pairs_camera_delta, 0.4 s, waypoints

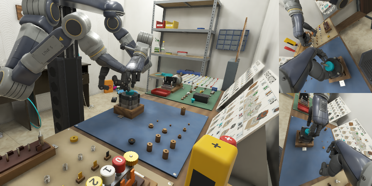R -90 -8 573, -6 95 32, 92 -7 38, 23, tips 16 21 106, 17 74 108, 6 44 74, -10 40 66, -21 39 60. L -44 -29 725, -6 94 32, 38 -28 88, 47, tips 15 -16 124, 24 -78 125, 6 -78 125, -10 -40 66, -22 -39 60. Base. Camera 332, 6 -95 -32

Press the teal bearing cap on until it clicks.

R: position x=+0 y=+0 z=+0 grip=+1 thumb thumb_x=+0 thumb_y=+0 thumb_z=+0 index index_x=+0 index_y=+1 index_z=-1 middle middle_x=+0 middle_y=+0 middle_z=+0 ring ring_x=+0 ring_y=+0 ring_z=+0 little little_x=+0 little_y=+0 little_z=-1 | L: position x=+0 y=+8 z=+3 grip=-1 thumb thumb_x=+0 thumb_y=+1 thumb_z=+0 index index_x=+0 index_y=+0 index_z=+0 middle middle_x=+0 middle_y=+0 middle_z=+0 ring ring_x=+0 ring_y=+0 ring_z=+0 little little_x=+0 little_y=+0 little_z=+0 | base forward=+0 left=+0 turn_left=+0.0
